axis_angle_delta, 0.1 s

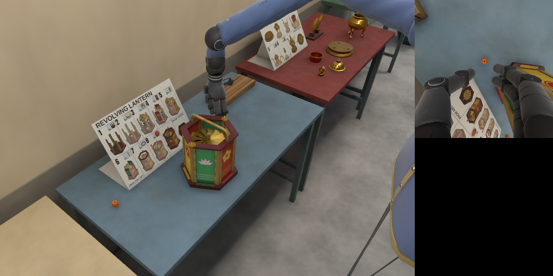R 833 -444 148, -1 0 -100, -75 66 1, 36, tips 0 -30 177, 15 29 179, -15 29 178. Base. Camera 358 707 1078, 31 -69 -65, -91 -40 0

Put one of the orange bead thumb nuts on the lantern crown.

position: 0.0 0.1 -5.1; rotation: -0.15 -0.96 -0.22 0.6; thumb: 0.0 0.0 0.0; index: 0.0 0.0 0.0; middle: 0.0 0.0 0.0
base: 0.0 0.0 0.0
